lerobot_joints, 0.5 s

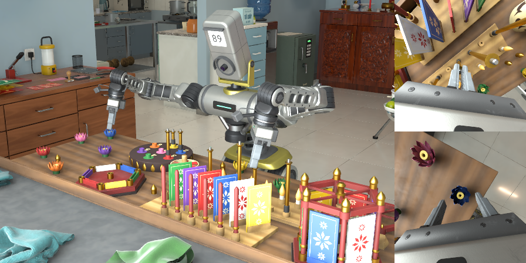R joints 143 96 -120 119 -95 108 -111, 327 -452 66, 14 -15 -98, -73 -68 0, 70. L joints 135 58 -126 66 -63 93 -43, 493 436 150, 14 -15 -98, -73 -68 0, 7. Torso joints 223. Base. Camera 1665 1307 680, -70 -66 -29, -68 73 -1
{"right_j1.pos": 142.5, "right_j2.pos": 95.9, "right_j3.pos": -119.8, "right_j4.pos": 119.1, "right_j5.pos": -94.8, "right_j6.pos": 107.9, "right_j7.pos": -111.2, "right_grip.pos": 64, "left_j1.pos": 134.5, "left_j2.pos": 57.6, "left_j3.pos": -126.2, "left_j4.pos": 66.5, "left_j5.pos": -62.8, "left_j6.pos": 92.8, "left_j7.pos": -42.5, "left_grip.pos": 6, "t1.pos": 223.2, "forward.pos": 0.0, "left.pos": 0.0, "turn_left.pos": 0.0}

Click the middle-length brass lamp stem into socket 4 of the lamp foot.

{"right_j1.pos": 142.5, "right_j2.pos": 96.0, "right_j3.pos": -119.8, "right_j4.pos": 119.2, "right_j5.pos": -94.9, "right_j6.pos": 107.9, "right_j7.pos": -111.2, "right_grip.pos": 64, "left_j1.pos": 135.9, "left_j2.pos": 55.6, "left_j3.pos": -125.0, "left_j4.pos": 63.3, "left_j5.pos": -62.2, "left_j6.pos": 96.2, "left_j7.pos": -42.9, "left_grip.pos": 0, "t1.pos": 223.2, "forward.pos": 0.0, "left.pos": 0.1, "turn_left.pos": 0.0}
